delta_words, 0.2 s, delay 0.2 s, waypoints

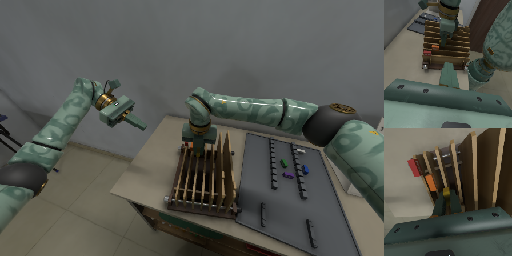R 25 409 320, 0 100 0, 99 0 -13, 12. L -174 311 354, 82 50 -27, -31 -1 -95, 0. Base. Head 0 42. Camera 1320, 0 67 74, 100 0 0

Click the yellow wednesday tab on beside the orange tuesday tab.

R down 13 near 1 tipaway 0 close 12 L right 0 B500500500 E500501
